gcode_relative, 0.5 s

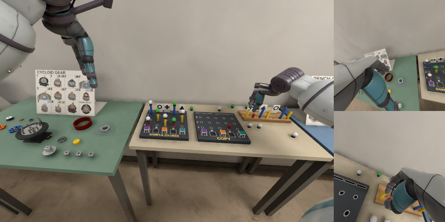R 532 -821 934, 3 -3 -100, 69 -72 4, 17, tips 22 40 153, 34 78 154, 9 76 154. L 717 -41 1208, 0 0 -100, -100 0 0, 119, tips 22 14 152, 30 -130 154, 6 -130 154. Base. Camera 229 -44 1351, 71 -42 -56, -50 -86 0

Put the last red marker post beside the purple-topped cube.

T1 G91 G1 X-1.2 Y-37.9 Z-31.8 A0.1 B-0.2 C-2.1 S19.5
T1 M100 (thumb) -0.1 -4.7 0.5
T1 M100 (index) 0.1 0.8 0.0
T1 M100 (middle) 0.0 3.2 0.5
